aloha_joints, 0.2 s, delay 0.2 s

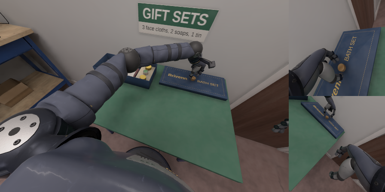R joints 122 105 -103 135 -92 76 -163, 362 -371 154, -6 -1 -100, 96 26 -6, 60, tips 15 9 124, 24 84 126, 6 84 125, -10 41 66, -21 39 60. L joints 85 3 -88 54 73 -54 20, 686 -76 59, 0 1 -100, -81 58 0, 44, tips 15 -17 124, 23 -77 126, 6 -76 125, -10 -41 66, -21 -39 60. Torso joints 592. Base. Camera 117 29 494, 53 24 -81, 41 -91 0
[1.481, 0.059, -1.528, 0.951, 1.271, -0.936, 0.341, 0.46, 0.015, -0.017, 0.124, 0.023, -0.077, 0.126, 0.006, -0.076, 0.125, -0.010, -0.041, 0.066, -0.021, -0.039, 0.060, 2.137, 1.829, -1.800, 2.350, -1.606, 1.329, -2.848, 0.63, 0.015, 0.009, 0.124, 0.024, 0.084, 0.126, 0.006, 0.084, 0.125, -0.010, 0.041, 0.066, -0.021, 0.039, 0.060, 0.592, 0.000, 0.000, 0.000]

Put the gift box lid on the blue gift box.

[1.452, 0.058, -1.537, 0.955, 1.245, -0.913, 0.355, 0.34, 0.015, -0.023, 0.124, 0.023, -0.068, 0.126, 0.006, -0.069, 0.125, -0.010, -0.040, 0.066, -0.021, -0.039, 0.060, 2.137, 1.829, -1.801, 2.350, -1.606, 1.329, -2.848, 0.63, 0.015, 0.009, 0.124, 0.024, 0.085, 0.125, 0.006, 0.085, 0.125, -0.010, 0.041, 0.066, -0.021, 0.039, 0.059, 0.592, 0.000, 0.000, 0.000]
